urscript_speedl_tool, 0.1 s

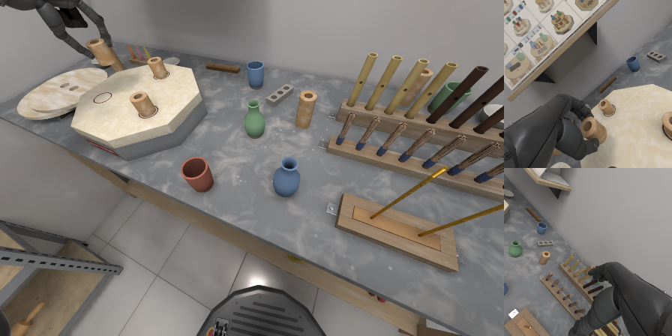R 252 23 169, 0 100 0, 18 0 98, 96, tips 15 -12 123, 21 106 124, 4 106 125, -13 107 122, -28 104 102. L -378 168 477, 10 98 16, -53 19 -83, 32, tips 14 -21 124, 24 -68 126, 6 -68 125, -10 -43 56, -22 -42 51. Base. Camera 358, -5 83 56, 100 7 0

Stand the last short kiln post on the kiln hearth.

speedl(in_tool([0.003, 0.000, -0.001, 0.00, 0.00, 0.00]), a=5) # right
rq_move(0) # right
set_thumb([0.000, 0.000, 0.000]) # right
set_index([0.000, 0.000, 0.000]) # right
set_middle([0.000, 0.000, 0.000]) # right
set_ring([0.000, 0.000, 0.000]) # right
set_little([0.000, 0.000, 0.000]) # right
speedl(in_tool([-0.088, 0.165, 0.106, 0.02, 0.10, 0.26]), a=5) # left
rq_move(210) # left
set_thumb([0.000, 0.000, 0.000]) # left
set_index([0.000, 0.000, 0.000]) # left
set_middle([0.000, 0.000, 0.000]) # left
set_ring([0.000, 0.000, 0.000]) # left
set_little([0.000, 0.000, 0.000]) # left
set_base([0.000, 0.000, 0.00])
